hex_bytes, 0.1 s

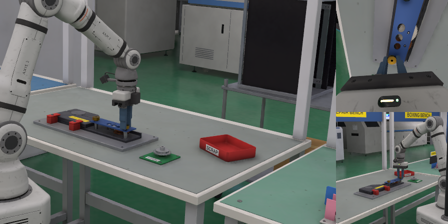R -117 523 1798, 1 100 -1, 40 0 92, 23. Camera 592, 1 25 97, 100 -5 0

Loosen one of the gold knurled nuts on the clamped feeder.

8008008007FA7FF552E3D
